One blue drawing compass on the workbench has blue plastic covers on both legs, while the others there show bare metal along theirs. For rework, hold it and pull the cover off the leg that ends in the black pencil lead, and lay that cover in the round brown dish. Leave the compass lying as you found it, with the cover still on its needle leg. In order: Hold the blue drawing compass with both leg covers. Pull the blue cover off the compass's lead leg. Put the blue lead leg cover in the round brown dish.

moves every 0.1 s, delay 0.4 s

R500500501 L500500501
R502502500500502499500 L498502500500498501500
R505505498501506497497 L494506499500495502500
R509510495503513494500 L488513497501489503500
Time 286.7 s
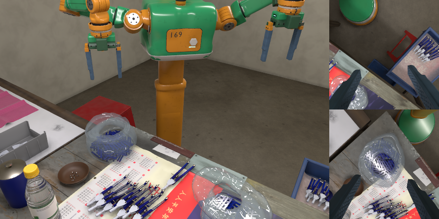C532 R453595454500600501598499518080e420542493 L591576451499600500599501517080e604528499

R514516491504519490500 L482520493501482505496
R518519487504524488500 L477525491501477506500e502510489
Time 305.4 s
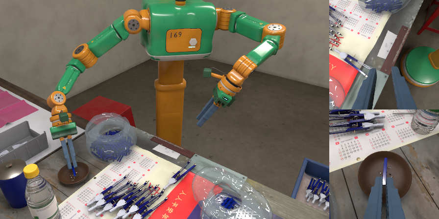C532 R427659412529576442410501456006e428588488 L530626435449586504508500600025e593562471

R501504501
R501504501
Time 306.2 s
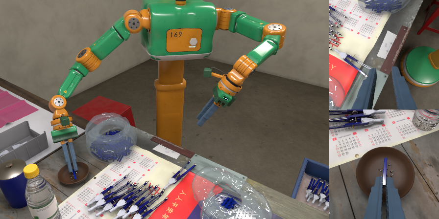C532 R427662412529575441410500456006e430591485 L531626435449586504508500600025e593562471

hold
R500499502500500500510
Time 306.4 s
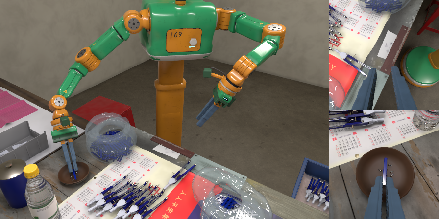C532 R427662411529576442410500456006e430590486 L530626435449586504508499600025e593562471

R500498502
R500495501
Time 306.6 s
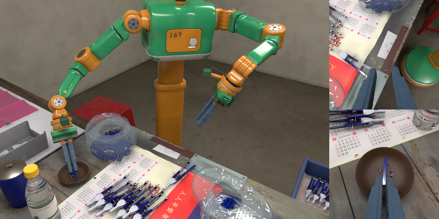C532 R427662411529576442410500456006e430590486 L530626435449586504508499600025e593562471

R501491501
R502484503
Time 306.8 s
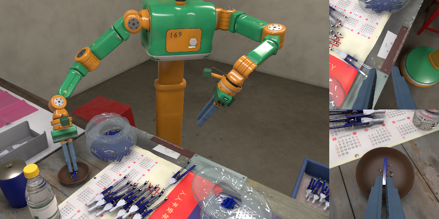C532 R427662412529576442410500456006e430590486 L530626435449586504508500600025e593562471

R502477505499500500506
R505470509
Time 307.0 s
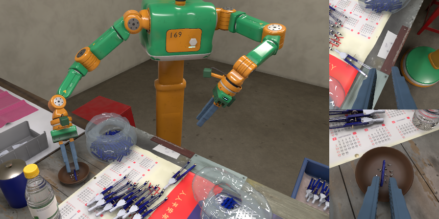C532 R427662412529576442410501456016e430590486 L530626435449586504508499600025e593562471

R509465513500500500506
R513466516e484464516
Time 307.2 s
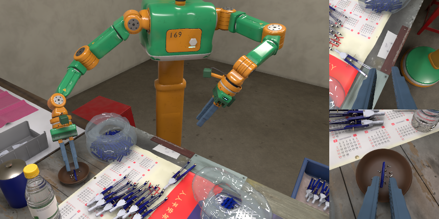C532 R427661412529576442410501456016e429589487 L530626435449586504508499600025e593562471

R515469516500499498503e491476518
R511473513e497492521
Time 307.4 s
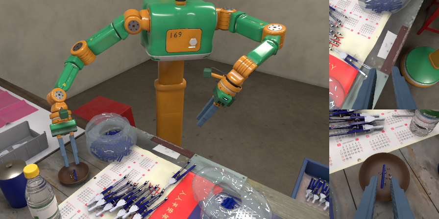C532 R427655413528576441410500457022e426585490 L530626435449586504508499600025e593562471

R507480510500499499500e500502517
R503488506
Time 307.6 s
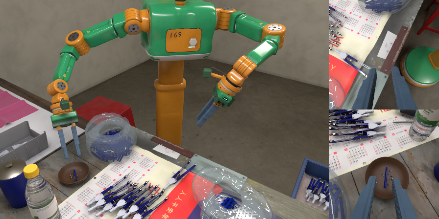C532 R429647416528576441410500457027e421577493 L530626435449586504508499600025e593562471

R501495503500500500500
hold
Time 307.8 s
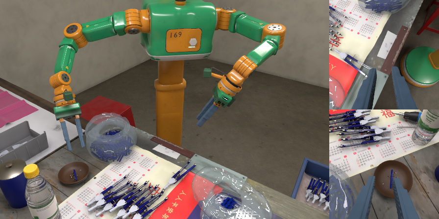C532 R431641419528576441410500457030e419571497 L530626435449586504508499600025e593562471

hold
hold
